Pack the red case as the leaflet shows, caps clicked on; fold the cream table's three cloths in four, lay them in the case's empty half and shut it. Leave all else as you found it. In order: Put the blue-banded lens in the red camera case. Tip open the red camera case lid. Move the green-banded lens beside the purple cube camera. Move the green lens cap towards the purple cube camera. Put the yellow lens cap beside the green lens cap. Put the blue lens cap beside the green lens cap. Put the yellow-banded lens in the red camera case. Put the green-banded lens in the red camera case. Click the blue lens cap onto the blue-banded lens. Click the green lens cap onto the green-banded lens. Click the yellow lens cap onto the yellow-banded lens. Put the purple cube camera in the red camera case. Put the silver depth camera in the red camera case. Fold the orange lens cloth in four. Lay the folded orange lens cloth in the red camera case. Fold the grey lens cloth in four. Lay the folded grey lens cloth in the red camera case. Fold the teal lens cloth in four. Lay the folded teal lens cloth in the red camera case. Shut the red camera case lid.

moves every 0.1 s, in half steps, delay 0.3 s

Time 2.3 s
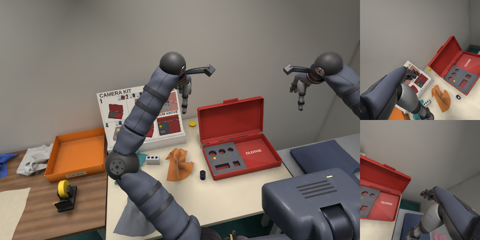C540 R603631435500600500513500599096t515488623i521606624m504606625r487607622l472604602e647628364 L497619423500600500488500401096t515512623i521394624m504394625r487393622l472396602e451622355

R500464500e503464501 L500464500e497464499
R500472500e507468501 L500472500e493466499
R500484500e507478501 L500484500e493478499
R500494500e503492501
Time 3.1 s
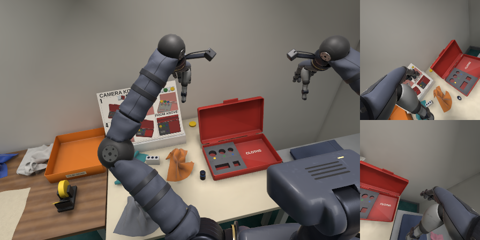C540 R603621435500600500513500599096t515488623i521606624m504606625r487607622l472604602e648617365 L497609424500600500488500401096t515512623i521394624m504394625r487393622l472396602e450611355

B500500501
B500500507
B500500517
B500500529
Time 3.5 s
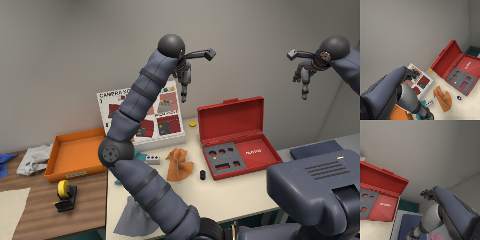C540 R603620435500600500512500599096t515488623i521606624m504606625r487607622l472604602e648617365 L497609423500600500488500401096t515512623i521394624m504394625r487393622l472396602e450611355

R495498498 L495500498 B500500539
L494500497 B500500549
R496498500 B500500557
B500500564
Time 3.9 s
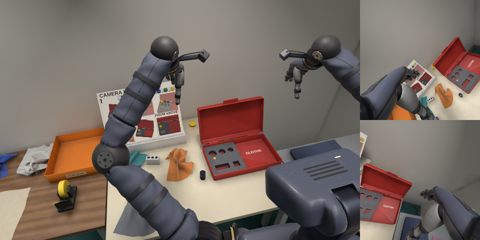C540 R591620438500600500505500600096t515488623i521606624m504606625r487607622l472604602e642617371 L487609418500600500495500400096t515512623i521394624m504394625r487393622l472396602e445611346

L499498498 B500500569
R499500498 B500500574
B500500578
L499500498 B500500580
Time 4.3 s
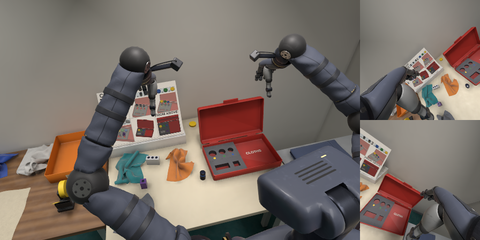C540 R563620441500600500486500599096t515488623i521606624m504606625r487607622l472604602e625617386 L464609402500600500514500401096t515512623i521394624m504394625r487393622l472396602e436611324

R499498498 L499500498 B500500580
B500500579
B500500576
B500500572
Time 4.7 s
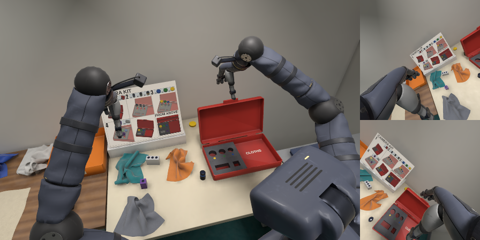C540 R526620438500600500463500593096t515488623i521606624m504606625r487607622l472604602e600617398 L439609377500600500537500407096t515512623i521394624m504394625r487393622l472396602e431611294

B500500566
R503500501 B500500559
B500500551
B500500542
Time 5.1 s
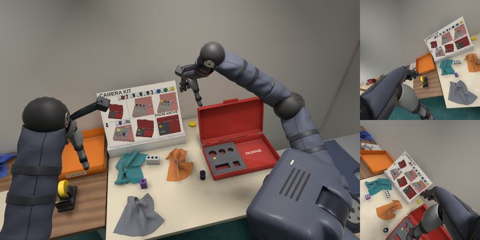C540 R495620427500600500444500583096t515488623i521606624m504606625r487607622l472604602e575617405 L423609349500600500556500417096t515512623i521394624m504394625r487393622l472396602e433611266

R504500503 L502498504 B500500531
B500500521
R504500503 B500500510
R504500503 L505500504 B502500498
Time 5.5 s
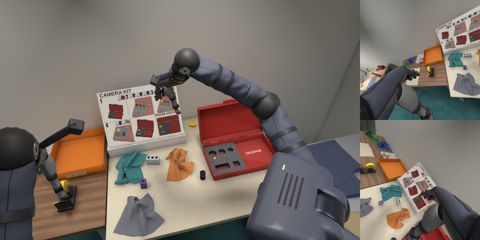C540 R477620418500600500434500575096t515488623i521606624m504606625r487607622l472604602e560617406 L416609330500600500566500425096t515512623i521394624m504394625r487393622l472396602e437611250

B508500483
B515500468
R500504509 L498502510 B522499454
R501504511 B528499442
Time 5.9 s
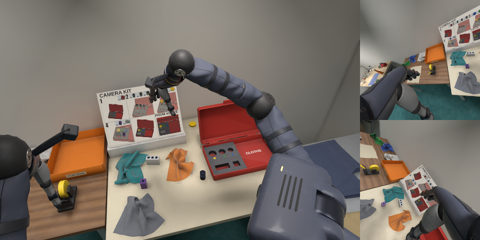C540 R477620418500600500434500575096t515488623i521606624m504606625r487607622l472604602e560617407 L416608331500600500566500425096t515512623i521394624m504394625r487393622l472396602e436611252

B532498434
B534498429
L504498503 B535498427
L503498501 B535498429
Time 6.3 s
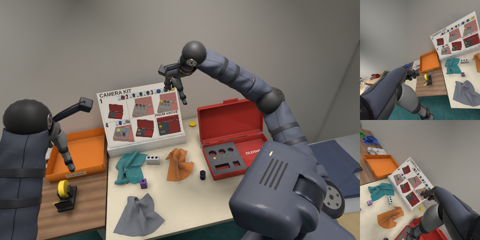C540 R492620440500600500447500585096t515488623i521606624m504606625r487607622l472604602e572617414 L417609364500600500553500415096t515512623i521394624m504394625r487393622l472396602e425611281

R502500499 B533498432
B529498439
B525499450
B519499464
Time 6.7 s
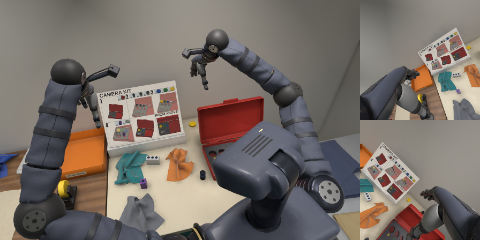C540 R517620462500600500466500594096t515488623i521606624m504606625r487607622l472604602e590617421 L428609404500600500534500406096t515512623i521394624m504394625r487393622l472396602e418610322

R496496493 L497498490 B511499477
hold
R496496493
hold
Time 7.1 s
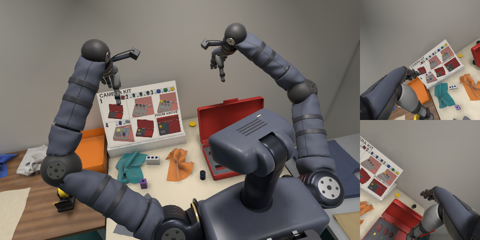C540 R533621473500600499477500597096t515488623i521606624m504606625r487607622l472604602e600617422 L438609426500600499523499403096t515512623i521394624m504394625r487393622l472396602e417610345

hold
hold
L501500502
hold
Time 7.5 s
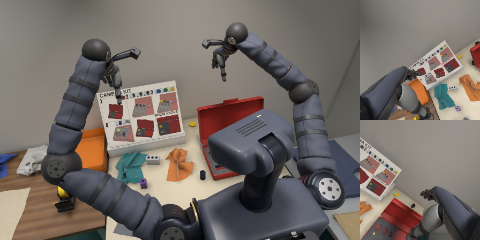C540 R533620472500600500477500597096t515488623i521606624m504606625r487607622l472604602e600617422 L437608425500600500523500403096t515512623i521394624m504394625r487393622l472396602e417611344

hold
hold
R500500500
B500500500
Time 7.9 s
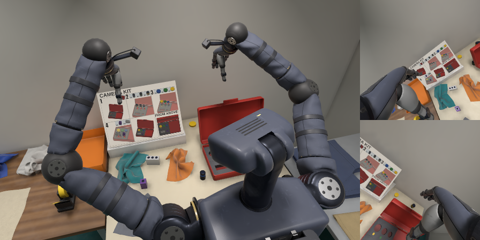C540 R533620472500600500477500597096t515488623i521606624m504606625r487607622l472604602e600617422 L437608425500600500523500403096t515512623i521394624m504394625r487393622l472396602e417611344

Lr500503501
Li501500500m501500500r500525500l501510505
Li502500500m502500500r501555484l504540505
Li502500500r502559458l507562483
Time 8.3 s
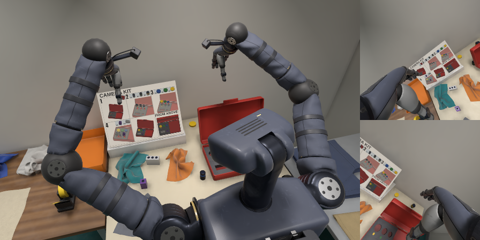C540 R533620472500600500477500597096t515488623i521606624m504606625r487607622l472604602e600617422 L437608425500600500523500403096t515512623i521394624m504394625r487394622l472396602e417611344

Lr502538446l506552457
Lr502513462l503525456
Ll500502475
Lr500500496l500499491
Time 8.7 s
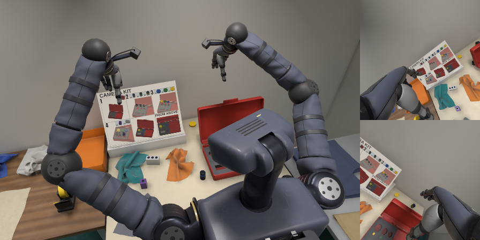C540 R533620472500600500477500597096t515488623i521606624m504606625r487607622l472604602e600617422 L437608425500600500523500403096t515512623i523395624m506394625r489455594l477450598e417611344

L504504500t500499500i501501500m500501500l500499497
L515518499500502500500
L529536498500504500500i500503501l501500498
L543554500500506500500t500498501i500502501m500503500
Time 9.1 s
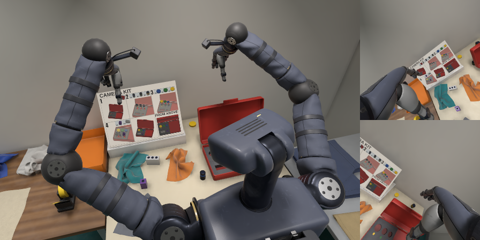C540 R533620472500600500477500597096t515488623i521606624m504606625r487607622l472604602e600617422 L437608425500600500523500403096t515512623i523395624m506394625r490460567l478461562e417611344

L553564501500508500500t500496501i500503501m500505500
L555568500500508500500t500492502i500504501m500502500r500500499
L556570499500506500500t500487503i500506502m500503501r500500498l500500498e490516498
L555570497499506498500t500495501i500501500m500502500r500500499l499500500e493514499
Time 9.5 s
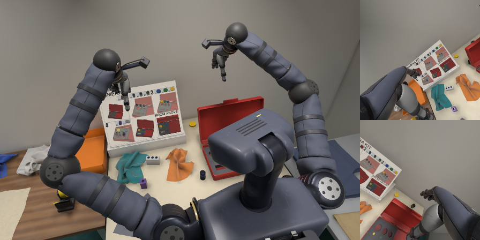C540 R533620472500600500477500597096t515488623i521606624m504606625r487607622l472604602e600617422 L446619425500600500519500402096t515510624i524398625m506397625r490460566l479461560e414615344

L555568497499508498500t500489501i500505501m500508500r500500498l500500499e494514506
L555568500500508500500t500503499i500499499m500503500r500500501l500500501e496512509
L555568500502508499500t500502499i500501499m500504500l501500501
L556568499500508500500i500500499
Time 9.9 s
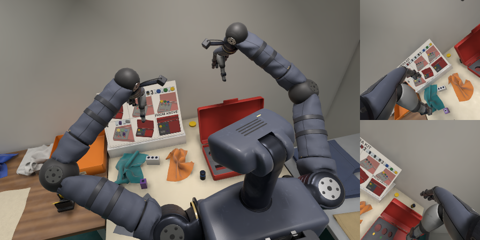C540 R533620472500600500477500597096t515488623i521606624m504606625r487607622l472604602e600617422 L458635424500600500514500401082t515499626i524402626m506401625r490460565l478461559e412618344

L556568499499508498500t500500499i500503500m500504500
L556570499499508498500t500498499i500504500
L555570500500506500500m501504500
L555568500500506500500t500497500i500503500e511500528
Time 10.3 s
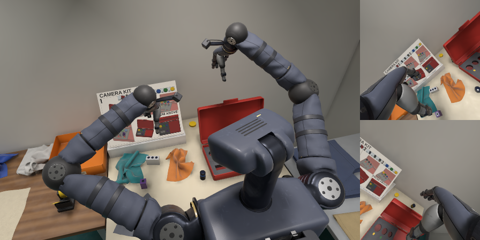C540 R533620472500600500477500597096t515488623i521606624m504606625r487607622l472604602e600617422 L468647424499600500509500400081t515501625i524404626m506405625r490460566l479461560e412620347

L556568499502508499500t500496500i500503500m500504500
L555568497502508499500t500496500i500503500
L554570498500508500500t500495500i500503500m500504500
L554570498500508500500i500503500
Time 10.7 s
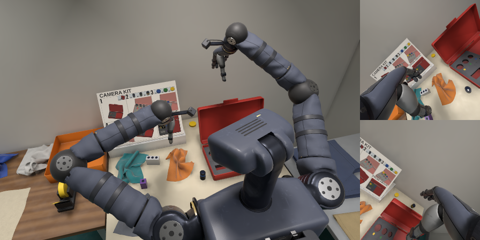C540 R533620472500600500477500597096t515488623i521606624m504606625r487607622l472604602e600617422 L482664424500600500503500400073t515497624i524408626m507410626r490460566l479461560e415621355

L552572499500506500500t500496500i500503500m500504500e524508549
L550572500500506500500i500503500e527510551
L547574500500506500500t500498500i500503500m500503500e526518552
L543578500i500499500m500501500e529526555
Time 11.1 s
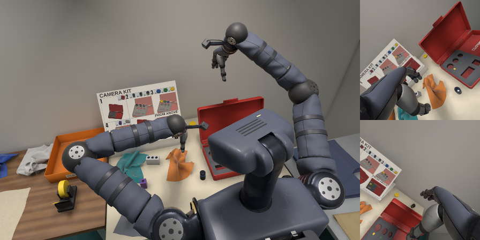C540 R533620472500600500477500597096t515488623i521606624m504606625r487607622l472604602e600617422 L493680424500600500497500400064t515492624i524412626m506414626r490460566l479461560e419624365

L538580500t500492500i500502500m500504499r500500499l500500499e528532553
L536580499t500498500i500503500m500501500r500500501l501500500e530538552
L533580498t500494500m500504500r500500499l500500499e531542549
L531582499t501486498i500507499m500507499r500500497l500500498e532544547
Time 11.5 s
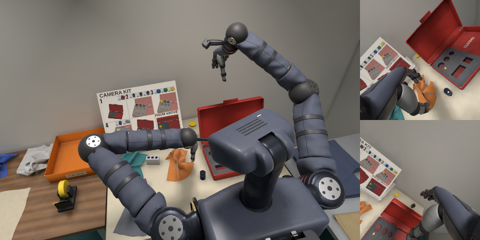C540 R533620472500600500477500597096t515488623i521606624m504606625r487607622l472604602e600617422 L503697424499600500494500400059t515489624i524414626m506417625r490460566l479461560e426629377

L530578500t500501500i500499500m500501500r500499500l500500501
L522560499t500506500i501500500m500497500r500500501l500500501
L513538500i500498500
L506518499m500498500r500500501
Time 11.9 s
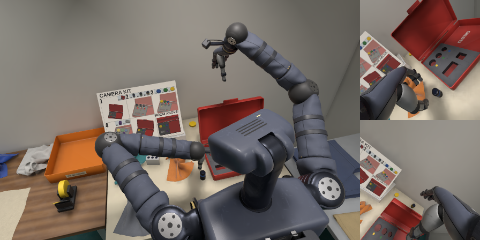C540 R533620472500600500477500597096t515488623i521606624m504606625r487607622l472604602e600617422 L509712424499600500494500400043t516479624i524420625m506422625r490460564l479461558e431636385

hold
hold
hold
L498508501t500498500i500501500
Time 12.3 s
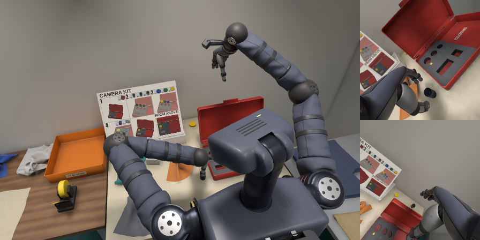C540 R533620472500600500477500597096t515488623i521606624m504606625r487607622l472604602e600617422 L512719424500600500495500400055t515488624i524418625m506418625r490460566l478461560e435642390

L498518501t500492500i500503500m500503500r500500499l501500499
L497528499t500497500r500501500l501500500
L497534499t500491500i500504500m500504500r500500499l500500499
L498536501t500501500i500502500m500502500r500500501l500500501e503524505
L500536500t500494500i500503500m500503500r500499499l500500499e504518507
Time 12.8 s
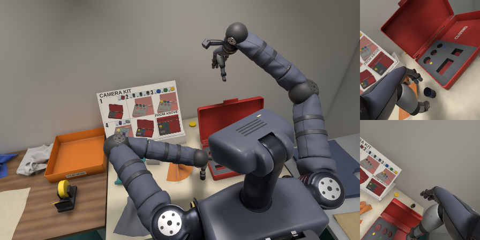C540 R533620472500600500477500597096t515488623i521606624m504606625r487607622l472604602e600617422 L511722424500600500495500400050t515484624i524420625m506420625r490460566l479461559e435645390

L500528500t500503500i500501500m500501500r500500501l500500501
L499518498
L500508500
L500502500
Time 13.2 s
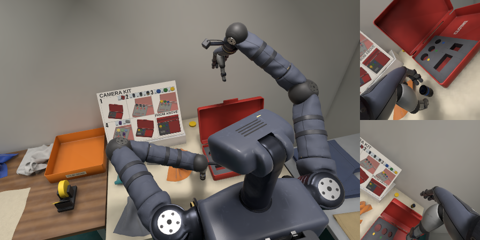C540 R533620472500600500477500597096t515488623i521606624m504606625r487607622l472604602e600617422 L511729424500600500495500400043t515481624i524423625m506423625r490460566l479461559e436649391

hold
hold
Lt500495500i500505500m500505500
hold
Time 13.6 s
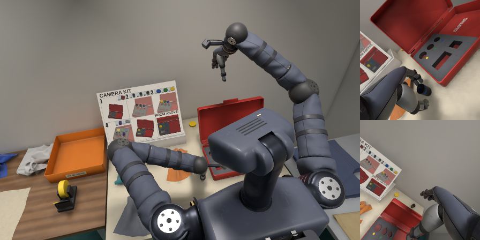C540 R533620472500600500477500597096t515488623i521606624m504606625r487607622l472604602e600617422 L511731424500600500495500400046t515484624i524423625m506423625r490460566l478461560e436650391

Li500505500m500505500
Lt500496500i500505500m500505500
Lt500496500i500505500m500505500
Li500505500m500505500
Lt499496500i500505500m500505500
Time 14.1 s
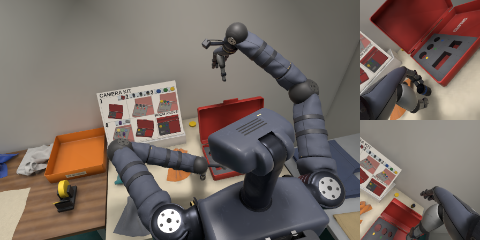C540 R533620472500600500477500597096t515488623i521606624m504606625r487607622l472604602e600617422 L511731424500600500495500400036t515479624i524428625m506428625r490460566l478461560e436650391

Lt499496500i500505500m500505500
Lt500496500i500505500m500505500
Lt501500500i500501500m500502500
Lt501493499i500503499m500502499r500500499l501500499
